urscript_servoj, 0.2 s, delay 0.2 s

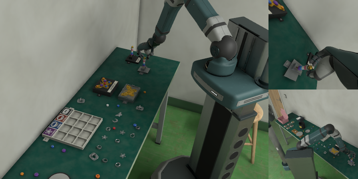R joints 84 54 107 -22 -31, 117 -571 106, -29 -17 -94, 50 -86 0, 24, tips 15 27 124, 24 67 126, 6 67 125. Torso joints 777. Base. Camera 965 846 1083, -39 -70 -60, -89 45 6
servoj([1.4633, 0.9390, 1.8700, -0.3872, -0.5353])
rq_move(190)
set_thumb([0.015, 0.027, 0.124])
set_index([0.024, 0.067, 0.126])
set_middle([0.006, 0.067, 0.125])
set_torso([0.777])
set_base([0.000, 0.000, 0.0000])

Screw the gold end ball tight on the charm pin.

servoj([1.4668, 0.9390, 1.8706, -0.3877, -0.5313])
rq_move(233)
set_thumb([0.015, 0.036, 0.125])
set_index([0.023, 0.057, 0.125])
set_middle([0.006, 0.058, 0.125])
set_base([0.000, 0.000, -0.0001])
